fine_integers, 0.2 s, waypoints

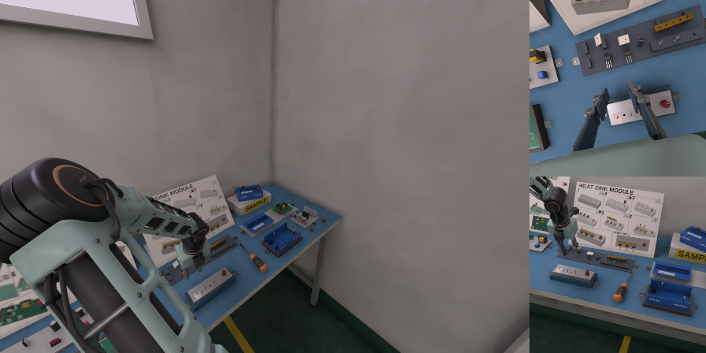R 456 -251 938, 32 -10 -94, -30 -95 0, 42. Base. Camera -34 56 1569, 46 -78 -42, -86 -50 0
45597,-25115,93806,30095,-4626,5263,4215,0,0,0

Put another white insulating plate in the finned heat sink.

49541,-27909,93706,30454,-4687,3886,4198,4,12,0
